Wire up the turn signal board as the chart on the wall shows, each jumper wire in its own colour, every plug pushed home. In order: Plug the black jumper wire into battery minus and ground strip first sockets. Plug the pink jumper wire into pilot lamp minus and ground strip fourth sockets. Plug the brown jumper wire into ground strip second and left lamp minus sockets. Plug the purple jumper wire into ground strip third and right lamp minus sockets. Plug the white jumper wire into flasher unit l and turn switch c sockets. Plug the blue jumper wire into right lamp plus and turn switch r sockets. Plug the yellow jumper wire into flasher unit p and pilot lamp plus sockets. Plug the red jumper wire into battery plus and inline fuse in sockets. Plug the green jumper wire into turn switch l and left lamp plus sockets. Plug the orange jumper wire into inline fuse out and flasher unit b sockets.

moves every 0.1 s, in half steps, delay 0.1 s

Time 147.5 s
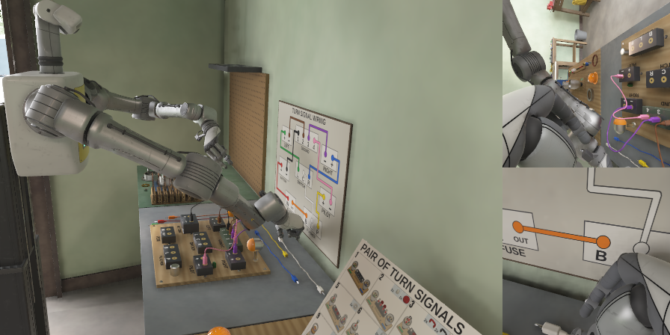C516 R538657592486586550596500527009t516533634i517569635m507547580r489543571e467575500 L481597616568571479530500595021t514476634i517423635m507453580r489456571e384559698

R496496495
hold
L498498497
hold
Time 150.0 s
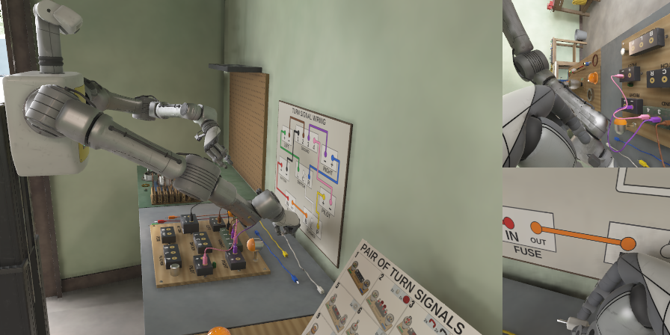C516 R535654598486586549596500528000t516538634i518561635m507547575r489544566e468572501 L481597615568571479530500596021t514476634i517423635m507453580r489456571e385559698

R507428442493478498500t501512496i502487495m500500497r500501497 L501506467502490499500
R510428428490472497500t501514495i502486494m500500497r500501497 L501508457502488499500t501496500
R510428418489468495500t502516494i503484494m500500497r500501497 L502510449500486500500t500498500i500503499
R512426412488466494500t502518493i503483493m500500497r500501498e518356511 L504510448499486498500t501492499i501509498m500500498r500500498
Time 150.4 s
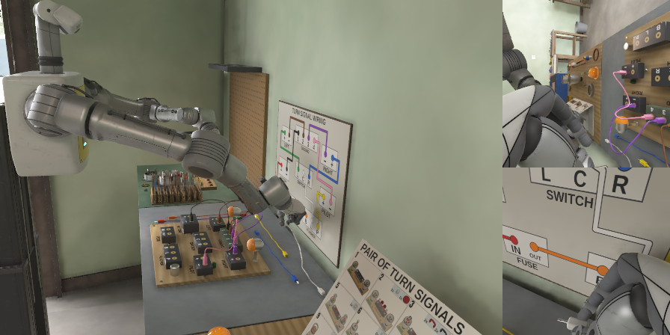C516 R537640586481589541590499544000t516538634i517560635m507548571r489544562e475548494 L482599608569571484523499597015t515472634i517428636m507453580r489456571e388564695

R510426408487464492500t502518493m500501497e509374513 L503510446499486498500t500499500i499500500m500499500r500500501
R510428408487464492500t502517494r500502499e502396513 L503510446500486500500t500496499i500504499m500500499r500500499
R510426408488464494500t501517494e498422501 L503510446500484500500t499503501i499496501m500500501r500500501
R510428408488464494500t501517494e497452482 L503512446500484497500
